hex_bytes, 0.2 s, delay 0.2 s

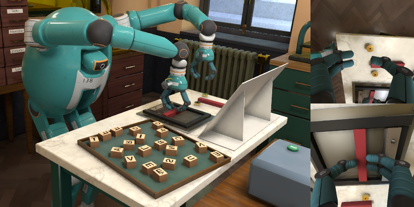R 106 499 1299, 0 100 -1, -77 0 64, 19, tips 0 -20 130, 12 16 131, -12 16 131. L 243 443 1575, -1 100 1, 78 1 -63, 35, tips 0 26 130, 12 -26 131, -12 -26 131. Base. Camera 523, 2 34 94, 100 -6 0

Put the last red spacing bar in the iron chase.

8068066CC800800800C5B800800800800800800800800800800800800800800800B85800800800800800800800800800800800800
